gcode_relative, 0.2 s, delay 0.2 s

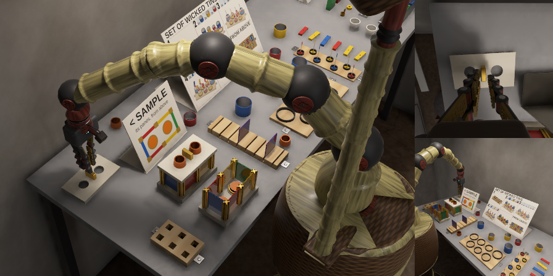R 673 375 79, -1 -1 -100, 13 -99 1, 16. Base. Camera -300 985 1398, 44 -52 -74, -75 -66 2

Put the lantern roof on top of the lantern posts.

G91 G1 X-0.1 Y0.1 Z-15.9 A0.0 B0.0 C0.0 S30.0
